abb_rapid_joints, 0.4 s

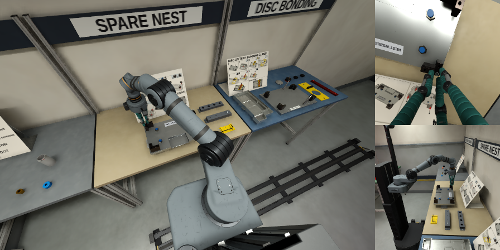R joints 8 -42 59 52 -23 81 -53, 627 254 107, 0 1 -100, -90 44 0, 18. Torso joints 817. Base. Head -17 52. Camera 12 147 784, 59 -18 -78, -29 -96 0
MoveAbsJ [8.2,-41.8,58.7,52.4,-22.7,81.1,-53.4], vmax, fine, tool0;
g_MoveTo 18.5;
Set_torso [816.9];
Set_base [0.0,0.0,0.0];
Set_head [-16.7,51.6];

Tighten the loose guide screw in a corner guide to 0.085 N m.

MoveAbsJ [7.0,-40.4,58.7,52.4,-23.0,81.7,-104.4], vmax, fine, tool0;
